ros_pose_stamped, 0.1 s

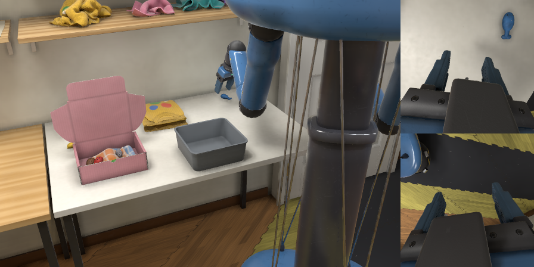R 497 -192 743, 0 0 -100, 100 0 0, 81. L 564 416 890, 29 30 -91, 72 -69 0, 55. Base. Camera -1123 187 1584, 86 17 -48, 18 -98 -3
right_pose: {position: {x: 0.4974, y: -0.1921, z: 0.7433}, orientation: {x: 0.707, y: 0.708, z: 0.000, w: 0.003}}
right_gripper: {position: 0.0806}
left_pose: {position: {x: 0.5639, y: 0.4157, z: 0.8900}, orientation: {x: -0.898, y: -0.386, z: -0.194, w: 0.082}}
left_gripper: {position: 0.0550}
base: {forward: 0.0000, left: 0.0000, turn_left: 0.000}

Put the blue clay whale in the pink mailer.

right_pose: {position: {x: 0.4974, y: -0.1920, z: 0.7432}, orientation: {x: 0.707, y: 0.707, z: 0.000, w: 0.003}}
left_pose: {position: {x: 0.6108, y: 0.4115, z: 0.8748}, orientation: {x: -0.900, y: -0.386, z: -0.186, w: 0.080}}
